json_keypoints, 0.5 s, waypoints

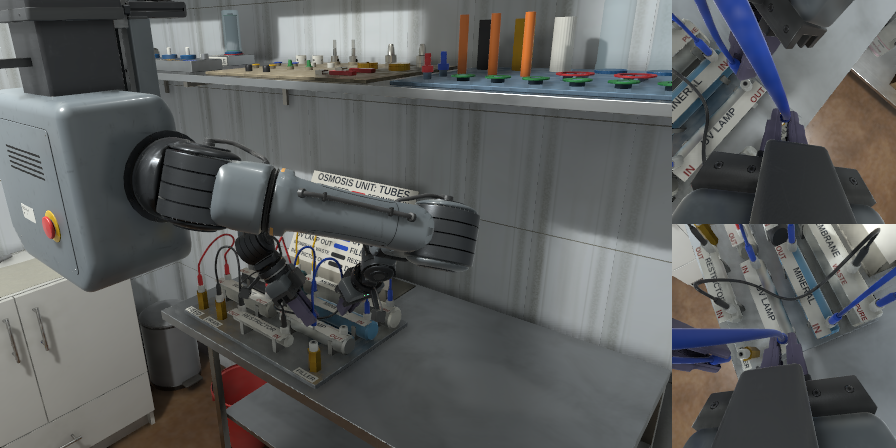R 484 -98 989, 15 59 -79, 97 -25 0, 12. L 392 -70 993, 29 -48 -83, -86 -51 0, 12. Base. Camera -338 -838 1615, 69 64 -35, 67 -74 -3
{"right": {"points": [466.1, -168.6, 1083.8, 468.8, -93.7, 988.7, 499.8, -101.7, 988.7]}, "left": {"points": [357.9, -12.3, 1092.3, 378.3, -78.6, 993.1, 406.0, -62.3, 993.1]}, "base": [0.0, 0.0, 0.000]}

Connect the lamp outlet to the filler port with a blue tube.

{"right": {"points": [468.2, -165.5, 1057.3, 477.2, -92.2, 962.2, 497.0, -97.4, 962.3]}, "left": {"points": [358.2, -8.8, 1066.0, 383.9, -72.3, 967.0, 401.5, -61.9, 967.0]}, "base": [-0.2, 0.1, 0.000]}
